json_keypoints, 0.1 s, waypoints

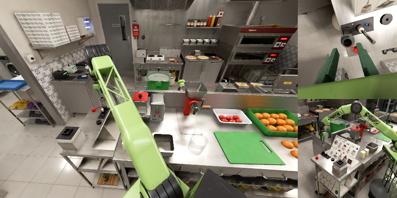R 1015 -224 215, 0 0 -100, -64 77 0, 44. Camera 0 131 871, 55 -58 -60, -73 -69 0
{"arm": {"points": [1015.5, -224.2, 335.4, 1035.6, -248.8, 215.3, 994.4, -199.7, 215.4]}}

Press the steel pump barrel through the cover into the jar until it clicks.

{"arm": {"points": [1016.2, -224.2, 308.7, 1036.1, -247.9, 188.4, 995.0, -198.7, 189.0]}}
